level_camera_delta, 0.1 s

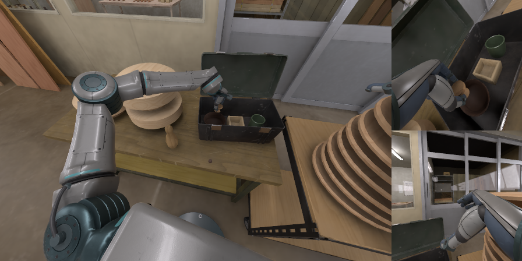R 384 114 250, -25 51 82, 63 -56 54, 93, tips 15 -10 122, 21 103 119, 4 105 123, -13 105 119, -28 102 98. L 121 452 514, -1 100 1, -57 0 -82, 13, tips 15 -21 122, 15 -66 123, 7 -32 70, -8 -28 65, -17 -31 57. Camera 643, 0 79 62, 100 0 0

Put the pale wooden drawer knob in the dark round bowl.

R500500500 L497508507500497501488t502482495i502517496m500501500r500500499l501500501
